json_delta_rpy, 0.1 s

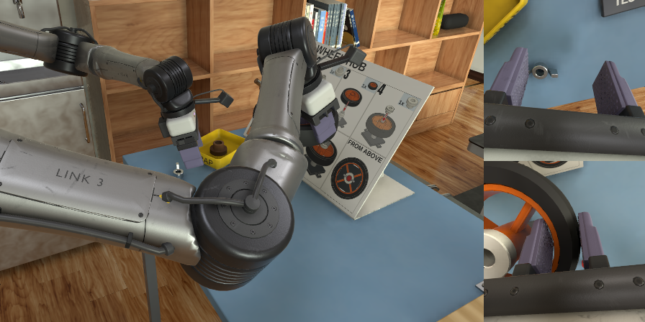R 654 -174 219, 47 0 -88, 0 -100 0, 31. L 519 59 82, 24 -11 -96, -42 -91 0, 72. Base. Camera 187 -688 556, 45 73 -52, 86 -50 4

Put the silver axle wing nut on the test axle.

{"right": {"position": {"x": -13.1, "y": 13.1, "z": -2.7}, "grip": 0.00}, "left": {"position": {"x": -4.7, "y": 9.8, "z": -5.8}, "rotation": {"roll": 1.3, "pitch": 3.2, "yaw": 1.2}}}
